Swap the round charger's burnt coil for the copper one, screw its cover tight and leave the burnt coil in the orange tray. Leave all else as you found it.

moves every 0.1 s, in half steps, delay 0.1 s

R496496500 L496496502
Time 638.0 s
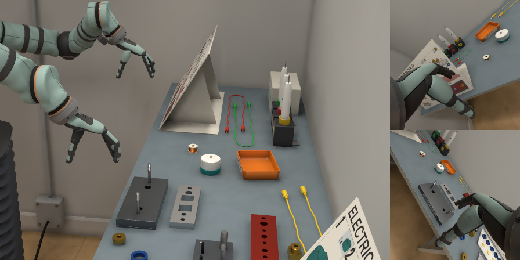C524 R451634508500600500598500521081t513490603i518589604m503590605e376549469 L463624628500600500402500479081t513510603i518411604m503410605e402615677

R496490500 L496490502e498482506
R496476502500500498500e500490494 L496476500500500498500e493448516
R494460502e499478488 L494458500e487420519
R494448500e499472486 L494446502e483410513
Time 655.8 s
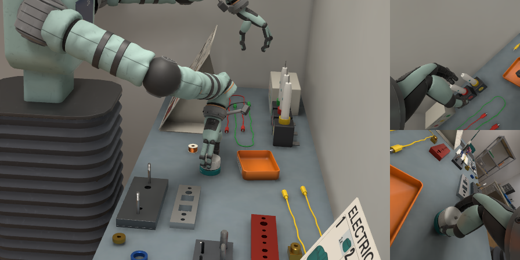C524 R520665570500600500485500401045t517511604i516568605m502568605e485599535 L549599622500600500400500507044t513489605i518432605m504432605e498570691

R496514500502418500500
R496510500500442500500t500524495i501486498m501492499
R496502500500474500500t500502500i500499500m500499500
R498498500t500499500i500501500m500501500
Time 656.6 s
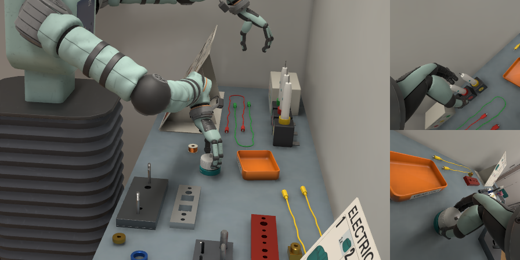C524 R520665570500600500538500408051t517507604i516571605m502570605e480603527 L550599621500600500400500507044t513489605i518432605m504432605e498570691

Rt497489499i501511500m501511500
Rt497492500i501508500m501508500
Rt497497500i501502500m501503500
R498498500500504500500i501500500m501501500
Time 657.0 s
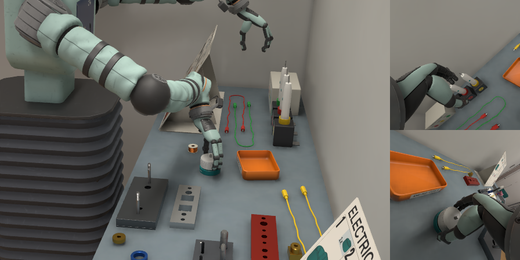C524 R520665570500600500538500408071t514497604i517581605m503580605e480603527 L550599621500600500400500507044t513489605i518432605m504432605e498570691

R498496500500528498500t499497500i500504500m500504500
R498494500500558498500
R498494500500582500500i500503500
R498492500500598502500m500501500
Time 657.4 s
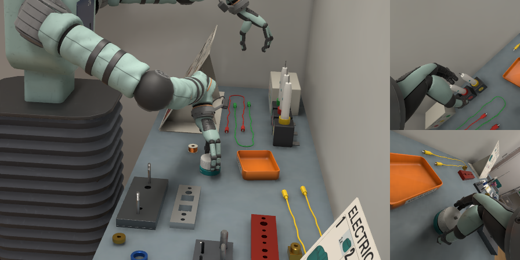C524 R520665570500600500509500400077t513495604i517585605m503584605e485599533 L550599621500600500400500507044t513489605i518432605m504432605e498570691

R496492500500606500500
R496494500500606500500
R496494498500606500500
R496496498500606500500
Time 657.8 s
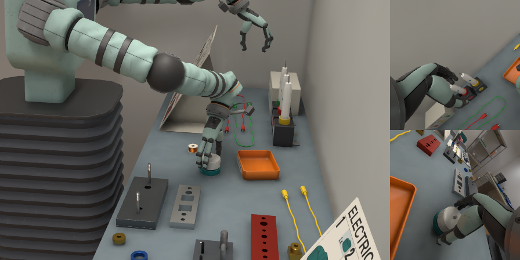C524 R519664570500600500434500425078t513494604i518585605m503584605e488593541 L550599621500600500400500507044t513489605i518432605m504432605e498570691

R498496498502604500500
R498496498502604500500
R496498498500606500500
R496498498500606500500
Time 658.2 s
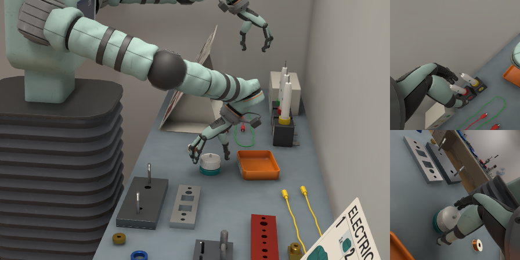C524 R519664570500600500400500496078t513494604i518585605m503584605e487593535 L550599621500600500400500507044t513489605i518432605m504432605e498570691

R496498498500606500500
R494498498502606500500
R494498498502604498500
R496498498500604498500e454496417
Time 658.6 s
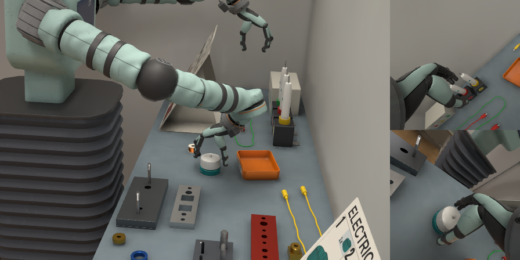C524 R519664570500600500429500570078t513494604i518585605m503584605e480594517 L550599621500600500400500507044t513489605i518432605m504432605e498570691

R496498500500606500500
R496498500502604498500
R496498500502600498500e466472444
R496498502500596498500
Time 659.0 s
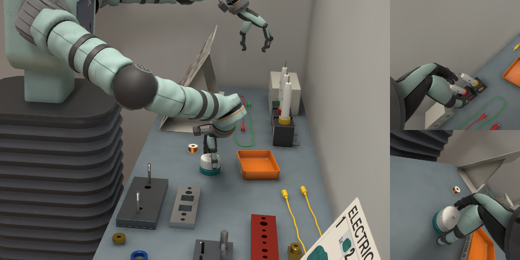C524 R519664570499600499502501600078t513494604i518585605m503584605e471589502 L550599621500600500400500507044t513489605i518432605m504432605e498570691

R494498502500586498500e493462478
R492496507502574500500e477510481
R492496507502570500500e461560485
R496498502500580498500e457582493
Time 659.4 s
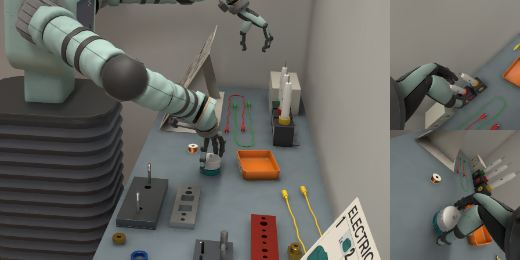C524 R519664571499600499560501580078t513494604i518585605m503584605e466590497 L550599621500600500400500507044t513489605i518432605m504432605e498570691

R500498500500596498500
R504496500500606498500
R504496502498610498500
R500496502498610498500
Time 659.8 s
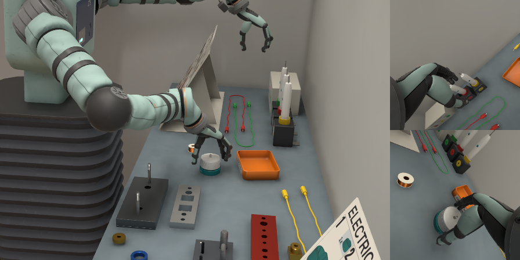C524 R519664570499600501598501520078t513494604i518585605m503584605e461608503 L550599621500600501400500507044t513489605i518432605m504432605e498570691

R500496502498608498500t500501501m500499501
R498498502498608498500t500507500i500495500m500494500
R498496502496606500500t500506500m500495500
R500494504498606498500m500495500e459596665
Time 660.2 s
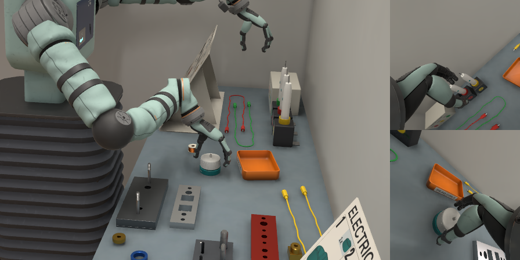C524 R520664571500600502581501441071t513498605i518582606m503581605e460627524 L550599621500600500400500507044t513489605i518432605m504432605e498570691

R500496502498606498500t500503500i500496500m500497500e443582702
R492502499496592502500t500506500i500497500
R490504501496568504500t501517500i500490501m500494500
R494502502496542502500t500503500i500499500m500499500
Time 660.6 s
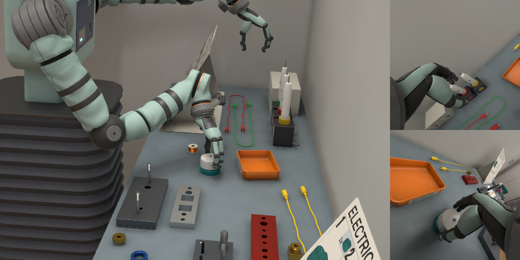C524 R520663570501600501521501402061t513504605i518577606m503577605e451637560 L549599622500600500400500507044t513489605i518432605m504432605e498570691

R496500500498520502500t500495500
R496498498500508500500t499491500
R496498500t500495500
hold
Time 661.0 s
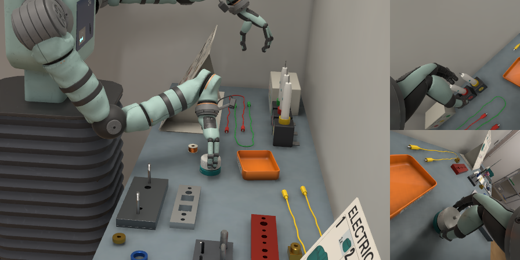C524 R520664570500600500505500400061t513502605i518576606m503576605e451636565 L550599621500600500400500507044t513489605i518432605m504432605e498570691

hold
Rt500499500i500501500m500499500
Rt500504500i500496500m500495500
Rt500504500i500496500
Rm500495500
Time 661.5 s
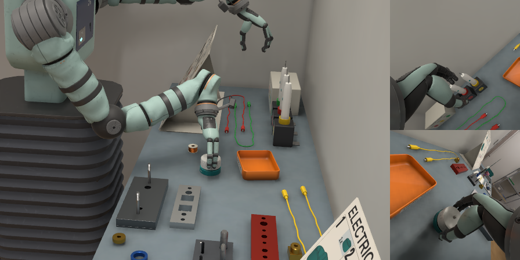C524 R520664571500600500506500400058t513503605i518575606m503573605e451636565 L550599621500600500400500507044t513489605i518432605m504432605e498570691

Rt500503500i500496500m500495500
Rt500503500m501500500
R500496500t500503500i500496500m500501500
Rt500503500i500501500
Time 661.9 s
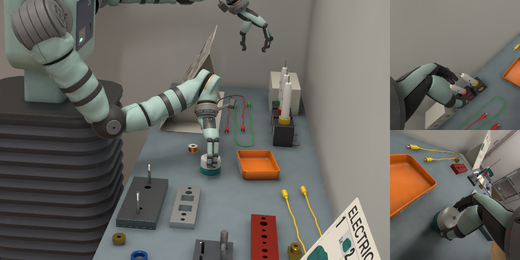C524 R520664570500600500506500400052t513507605i518571606m504571605e451636565 L550599621500600500400500507044t513489605i518432605m504432605e498570691

Rt500504500
Rt500506500i500496500m500497500
Rt501515498i500488499m500493499
Rt502525495i500482497m500490498
Rt502526494i500482497
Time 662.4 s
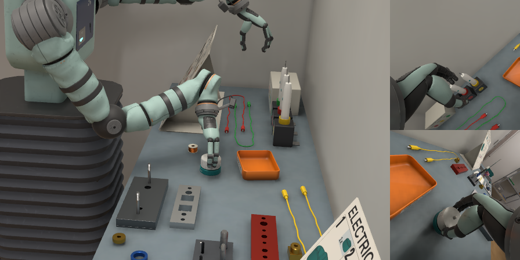C524 R520664571500600500506500400048t513510605i518570606m503570605e451636565 L550599621500600500400500507044t513489605i518432605m504432605e498570691

R498502498t502528494i499480497m500489498
R496508498
R498510500500484500500i499481497
R498510500500458500500
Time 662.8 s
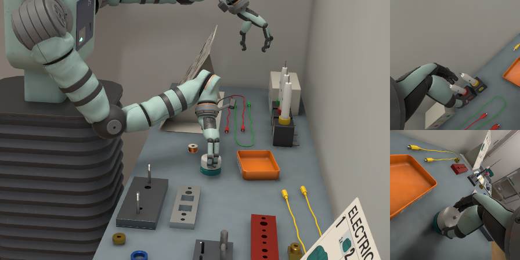C524 R520664570501600500507500400047t513510605i518569605m503569605e451637562 L549599622500600500400500507044t513489605i518432605m504432605e498570691

R498508498500430500500e499510394
R498508500500406502500
R498508500500394502500
R496508498500392502500
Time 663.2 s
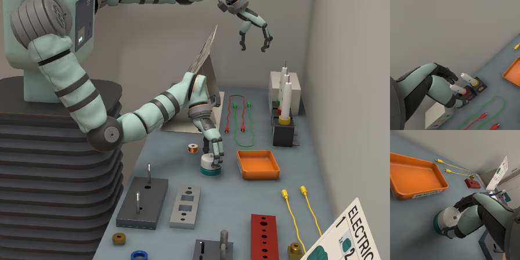C524 R520664571501600499560499420047t512510604i517569605m502569605e453634534 L549599621500600500400500507044t513489605i518432605m504432605e498570691

R496510498500392504500
R496510498500390504500
R494508498502390502500e509410395
R494510498502390502500e508410415
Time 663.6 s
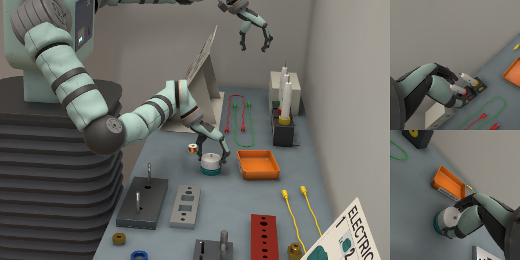C524 R520664571500600499599500490047t512510604i517569605m502569605e457616507 L549599621500600500400500507044t513489605i518432605m504432605e498570691

R494510498502390502500
R492510499500390502500
R494510498500396502500
R496510496502406502500
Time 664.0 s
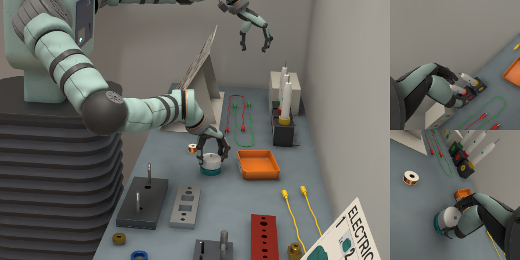C524 R519664571500600499575501566047t511510604i517569605m502569605e463597497 L549599621500600500400500507044t513489605i518432605m504432605e498570691

R498510494500408502500
R498510496500402500500
R498510498502396502500
R496508498502392502500
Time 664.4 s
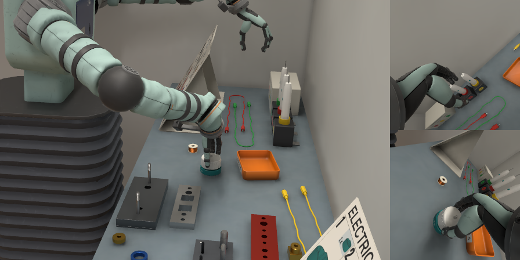C524 R519664570501600499513501599047t513510604i518569605m502569605e470594503 L549599622500600500400500507044t513489605i518432605m504432605e498570691

R496508498500390502500
R496510498500390500500
R496510500500390500500
R496508500498390500500
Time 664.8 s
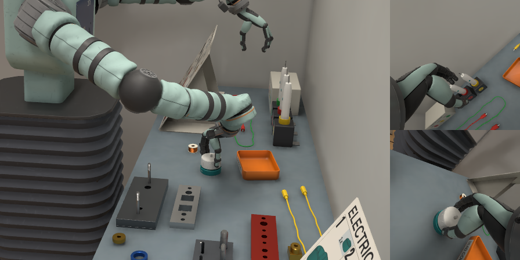C524 R519664570501600501436500577047t512510604i517569605m502569605e480597519 L550599621500600500400500507044t513489605i518432605m504432605e498570691

R496508500498392500500
R496508500498392500500e530496590
R498508498498390500500e521496579
R498508498498390500500e512502561
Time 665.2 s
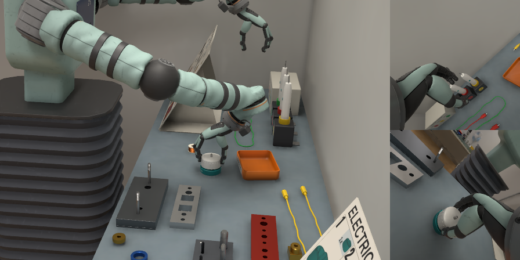C524 R520664570500600501400500506047t513510604i517569605m502568605e487595536 L550599621500600500400500507044t513489605i518432605m504432605e498570691

R496508500498392500500e509502540
R496508500498392500500e503504522
R498508498500390502500
R498508498500390502500
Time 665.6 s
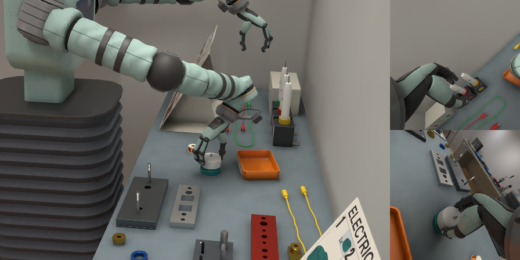C524 R520664570500600500428500431047t514510604i518569605m503568605e488594540 L549599622500600500400500507044t513489605i518432605m504432605e498570691

R496508500500392500500
R496510500500392500500
R496510500500396500500
R496508500498414500500
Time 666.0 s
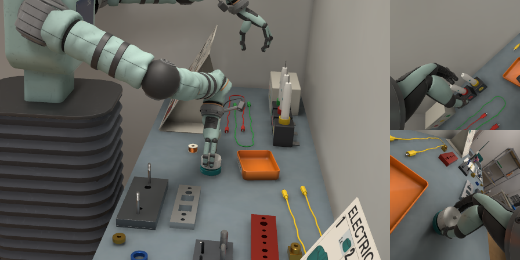C524 R520664570500600500501500400047t514510604i517569605m502568605e483601532 L549599622500600500400500507044t513489605i518432605m504432605e498570691

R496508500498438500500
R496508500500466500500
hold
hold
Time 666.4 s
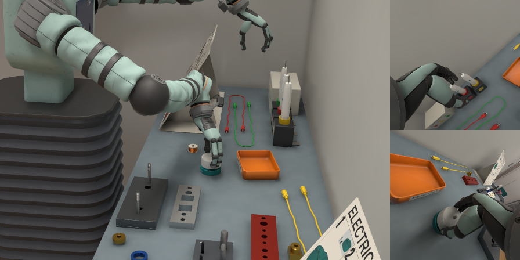C524 R520664570500600500538500407047t514510604i517569605m502568605e480604527 L549599621500600500400500507044t513489605i518432605m504432605e498570691

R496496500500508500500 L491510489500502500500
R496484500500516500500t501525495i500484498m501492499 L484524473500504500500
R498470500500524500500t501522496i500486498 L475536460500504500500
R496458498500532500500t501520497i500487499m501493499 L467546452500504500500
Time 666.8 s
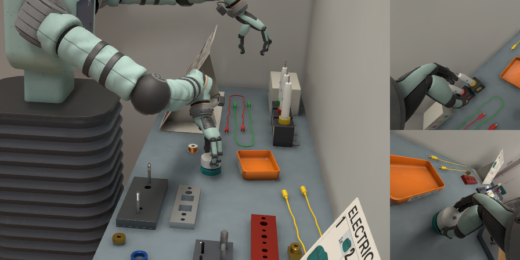C524 R520662570500600500530500405047t514510604i518569605m503569605e482600528 L548603617500600500400500509044t513489604i518432605m504432605e499573688

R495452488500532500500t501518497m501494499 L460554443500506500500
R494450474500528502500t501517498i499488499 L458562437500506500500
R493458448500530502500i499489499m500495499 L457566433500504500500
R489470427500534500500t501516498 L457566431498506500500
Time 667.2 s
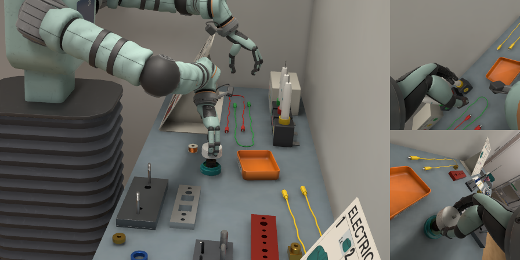C524 R519652566500600500507500400047t514509605i518569606m503568605e486588525 L539616605500600501401499512044t513489604i518432605m504432605e500580679

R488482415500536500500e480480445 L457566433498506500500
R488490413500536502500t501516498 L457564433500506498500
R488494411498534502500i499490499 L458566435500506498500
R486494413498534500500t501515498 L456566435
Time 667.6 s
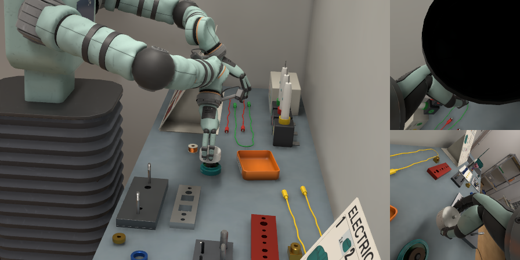C524 R517649547500600501480501402047t514509604i518569606m503568605e480584512 L531631589500600501401500517044t513489604i518432605m504432605e498589666

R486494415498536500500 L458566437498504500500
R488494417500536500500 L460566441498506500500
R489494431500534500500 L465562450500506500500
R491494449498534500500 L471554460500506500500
